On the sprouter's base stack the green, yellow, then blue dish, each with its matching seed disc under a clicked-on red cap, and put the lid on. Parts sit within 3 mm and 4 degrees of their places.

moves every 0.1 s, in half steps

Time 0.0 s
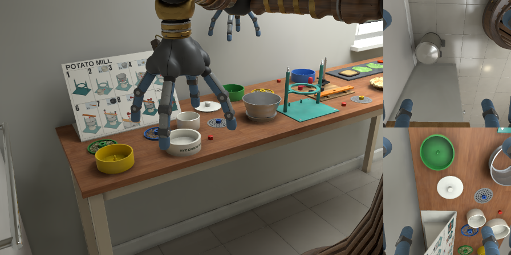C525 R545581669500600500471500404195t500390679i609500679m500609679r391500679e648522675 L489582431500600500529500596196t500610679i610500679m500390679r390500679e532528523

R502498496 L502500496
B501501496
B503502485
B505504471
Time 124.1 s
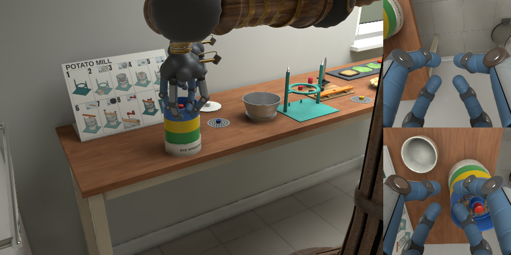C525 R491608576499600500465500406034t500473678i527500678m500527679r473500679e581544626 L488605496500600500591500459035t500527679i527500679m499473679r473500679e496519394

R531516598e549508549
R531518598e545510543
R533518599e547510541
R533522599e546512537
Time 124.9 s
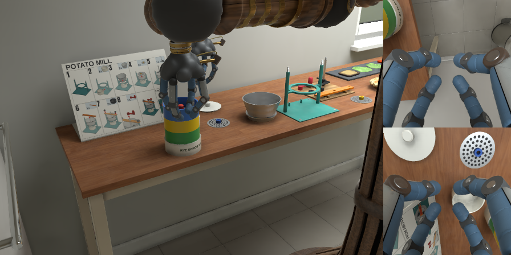C525 R504619620500600500465500406034t500473678i527500678m500527679r473500679e605549645 L488605496500600500591500459035t500527679i527500679m499473679r473500679e496519393

R532534594e537512521
R532542590
R528550586
R523560572
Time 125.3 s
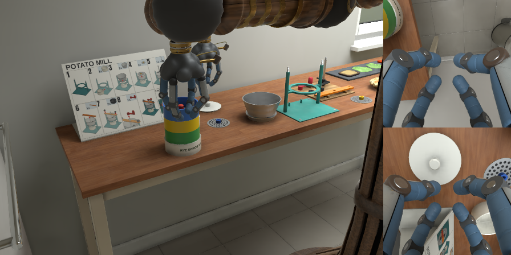C525 R510630640500600499465500406034t500473678i527500678m500527679r473500679e614553649 L488605496500600500591500459035t500527679i527500679m499473679r473500679e497519393

R520562556
R514552531e504520496
R507534513
R502514502
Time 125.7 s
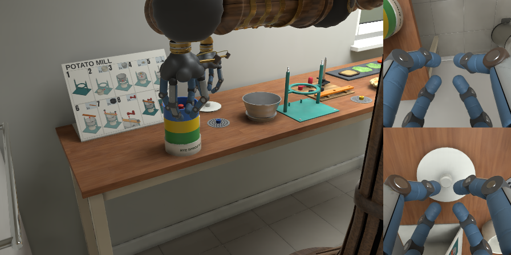C525 R512640646500600500465500406034t500473678i527500678m500527679r473500679e616558649 L488605496500600500591500459035t500527679i527500679m499473679r473500679e497519393

hold
hold
hold
R504506500
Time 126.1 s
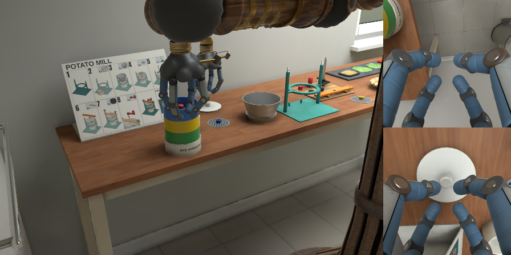C525 R512640646500600500465500406034t500473678i527500678m500527679r473500679e616558649 L488605496500600500591500459035t500527679i527500679m499473679r473500679e497519393

R502518500
R502534500
R502544502
R502546502
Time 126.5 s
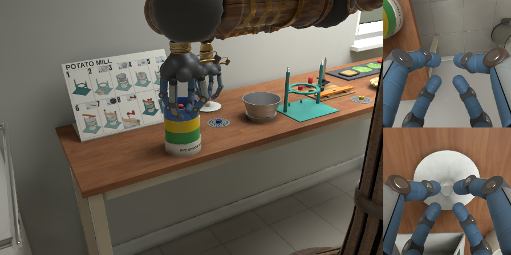C525 R511649647500600500465500406034t500473678i527500678m500527679r473500679e615562647 L488605496500600500591500459035t500527679i527500679m499473679r473500679e497519393

R502544500t500502500i498500500m500498500r503500500
R502532498t500504500i496500500m500496500r505500500e491514489
R504518498r505500500e490506493
Rt500504500i496500500m500495500r506500499e492498497
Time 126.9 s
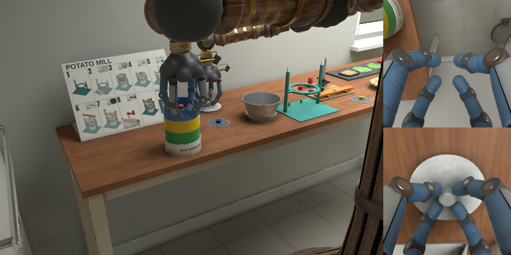C525 R512655647500600500465500406027t500477678i524500679m500523679r477500679e615566646 L488605496500600500591500459035t500527679i527500679m499473679r473500679e497519393

R502500498t500504500i496500500m500495500r506500499
Rt500504500i496500500m500495500r505500500
Rt500500499i499500499m500499499r501500499
Rt500504498i493500496m500492496r508500496
Rt500509495i486500492m500486492r514500492
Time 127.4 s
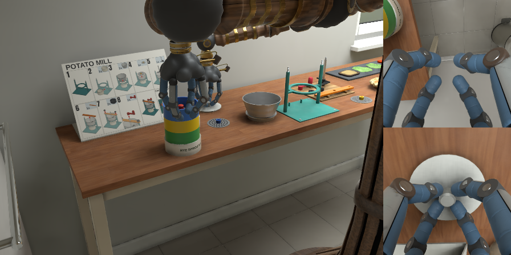C525 R511655647500600500465500406023t500478678i522500679m500521679r480500679e615565646 L488605496500600500591500459035t500527679i527500679m499473679r473500679e497519393

Rt500512494i483500491m500483490r517500490
hold
R504496500
R504484500
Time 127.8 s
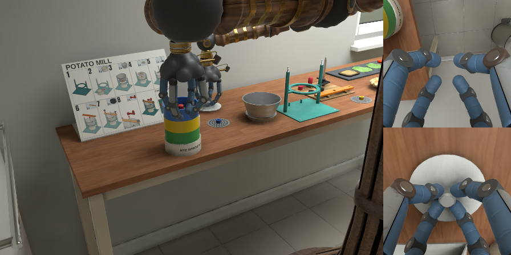C525 R511655647500600500465500406020t500479678i521499678m500519678r481499678e615565646 L488605496500600500591500459035t500527679i527500679m499473679r473500679e497519393

R500468496r516501491
R485448479
R471432458
R462428439
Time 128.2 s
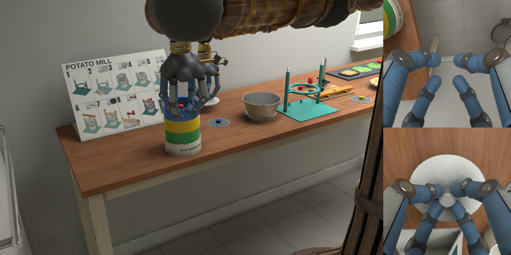C525 R508645642499600500465500406020t500479678i521499678m500519678r481499678e612561646 L488605496500600500591500459035t500527679i527500679m499473679r473500679e497519393

R459432431e449466480
R457436425m501485492e444466476
R459438421e442474470
R462440417e446474468
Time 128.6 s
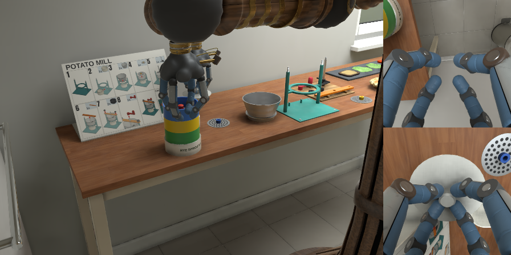C525 R498630625500600500465500406020t500480678i521499678m500519678r481500678e601554642 L488605496500600500591500459035t500527679i527500679m499473679r473500679e497519393

R466442415e446472466
R468444416e446474464
R470446412e447478460
R472444410e449478458
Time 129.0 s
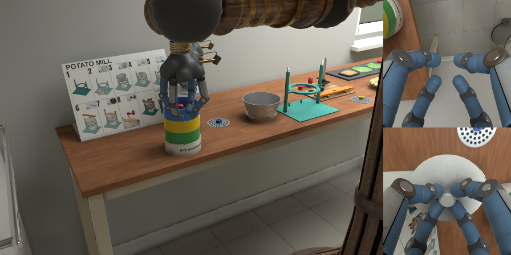C525 R490618606500600500465500406020t500480678i521499678m500519678r481500678e591548634 L488605496500600500591500459035t500527679i527500679m499473679r473500679e496519393

R476446410e451474459
R480450408e453476457
R484450405e451476453
R489452403e455476453
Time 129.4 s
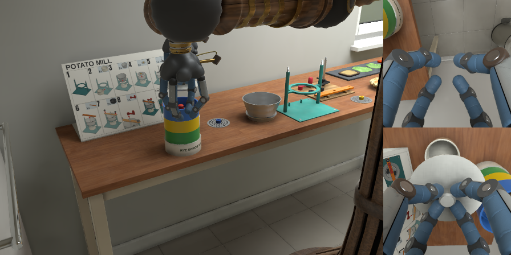C525 R484607585500600500465500406020t500480678i521499678m500519678r481500678e581542626 L488605496500600500591500459035t500527679i527500679m499473679r473500679e496519393

R491456401e455482449
R493460399e458482447
R497470398
R503490404
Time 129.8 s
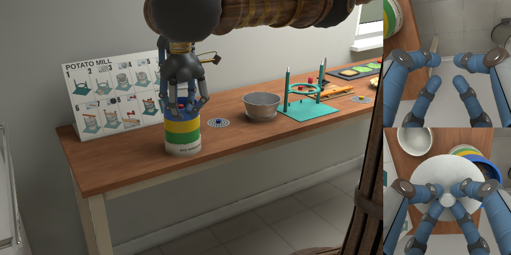C525 R482598562500600500465500406020t500480678i521499678m500519678r481500678e572538615 L488605496500600500591500459035t500527679i527500679m499473679r473500679e496519394

R506510416
R508522448
R505526480
R504516498
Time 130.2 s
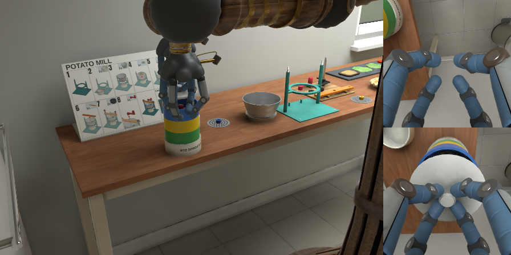C525 R483603549500600501465500406020t500480678i521499678m500519678r481500678e569541609 L488605496500600500591500459035t500527679i527500679m499473679r473500679e496519394

hold
hold
R504498498
hold
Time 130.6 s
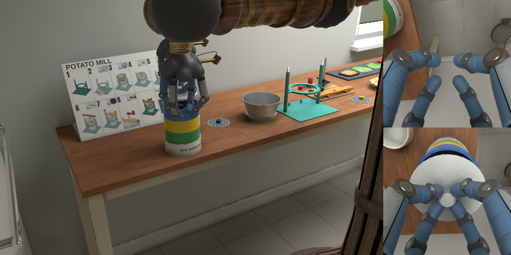C525 R483603550500600500465500406020t500480678i521499678m500519678r481500678e569542609 L488605496500600500591500459035t500527679i527500679m499473679r473500679e496519394

hold
R506508502
R508518505e500504500
R508528503
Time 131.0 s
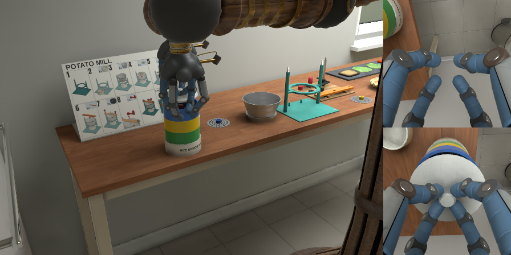C525 R483606550500600500465500406020t500480678i521499678m500519678r481500678e569542610 L488605496500600500591500459035t500527679i527500679m499473679r473500679e496519394

R508530503r515500491
R506526500
R504516498
R504510498
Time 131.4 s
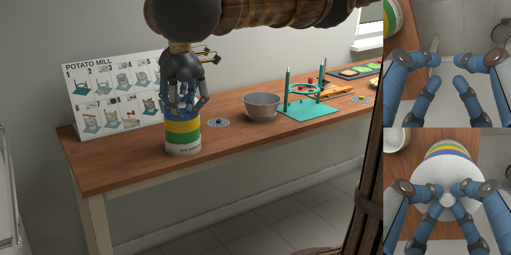C525 R484612550500600500465500406020t500480678i521499678m500519678r481499678e570545610 L488605496500600500591500459035t500527679i527500679m499473679r473500679e496519394

R504508500
hold
hold
R502502500t500506497i492500496m501492496r508500496
Rt500500501i499500500m500499500r501500500
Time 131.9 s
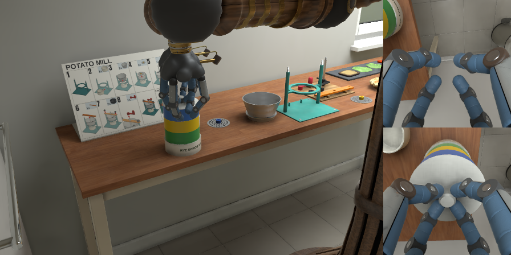C525 R484612550500600500465500406020t500480678i521500678m500520678r481500678e570546610 L488605496500600500591500459035t500527679i527500679m499473679r473500679e496519394

Rt500499500i501500500m500501500r499500500
R504500500t500498500i502500500m500501500r499500500
R504488500t500498499m500502499r498500499
R506472500t500497500i502500500m500503500r497500500
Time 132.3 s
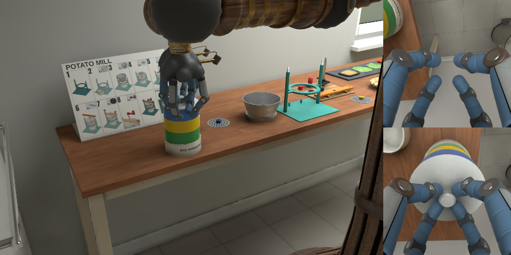C525 R484612550500600500465500406025t500477678i523500678m500522678r479500678e570546610 L488605496500600500591500459035t500527679i527500679m499473679r473500679e496519394

R510444499t500497500i503500500m500503500r497500500
R520424499m500503500r497500500e498462506
R536420500m500503500r497500500e505460516
R548430501t500499500e510470523
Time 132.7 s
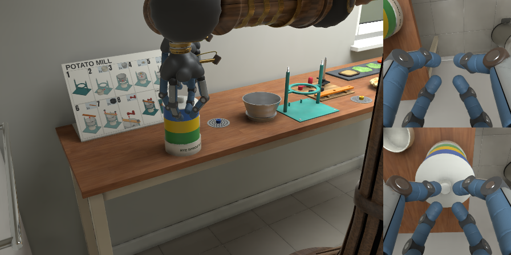C525 R487597550499600500465500406031t500474678i526500678m500525678r475500678e571538613 L488605496500600500591500459035t500527679i527500679m499473679r473500679e496519394

R542460501i501500501m500502501r498500501e511486519
R528484500e505496508
R514496501t500499501
hold
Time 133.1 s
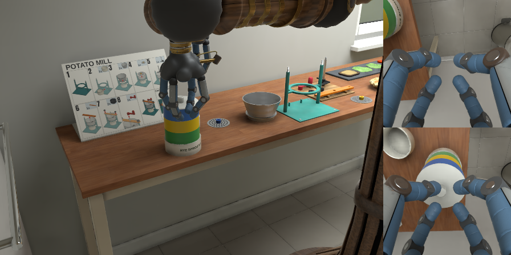C525 R494592550499600500465500406034t500473679i527500679m500527679r473500679e573537617 L488605496500600500591500459035t500527679i527500679m499473679r473500679e496519394

hold
R504498498
hold
hold
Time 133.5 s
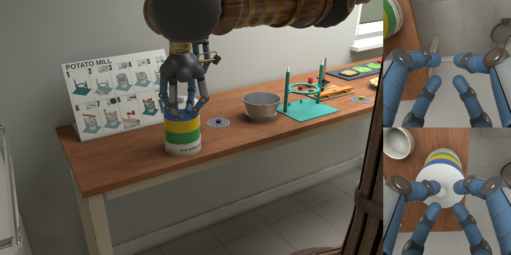C525 R494592550500600500465500406035t500473679i527500679m500527679r473500679e573537617 L488605496500600500591500459035t500527679i527500679m499473679r473500679e496519394

hold
hold
hold
hold
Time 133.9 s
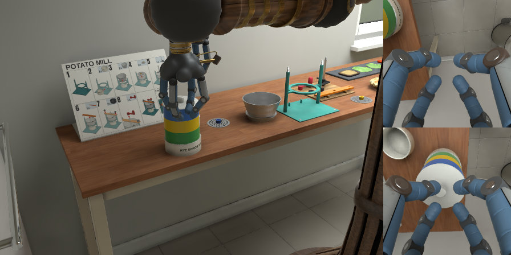C525 R494592550500600500465500406035t500473679i527500679m500527679r473500679e573537617 L488605496500600500591500459035t500527679i527500679m499473679r473500679e496519394

hold
hold
hold
hold
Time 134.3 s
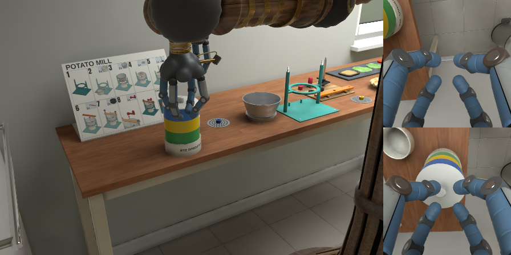C525 R494592550500600500465500406035t500473679i527500679m500527679r473500679e573537617 L488605496500600500591500459035t500527679i527500679m499473679r473500679e496519394

done
